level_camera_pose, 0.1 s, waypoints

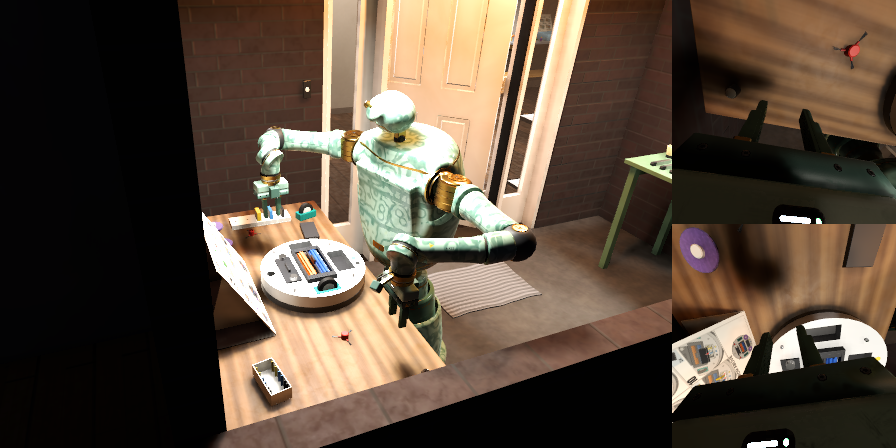R -204 841 1583, 0 100 -1, 90 1 44, 34. L 188 878 1075, 0 100 1, -37 -1 93, 46. Base. Camera 1022, 1 49 87, 100 -3 0
R449710646500600499590501544034 L547719519500600501463499593046 B500500500

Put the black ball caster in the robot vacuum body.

L557721507500600500463500593046
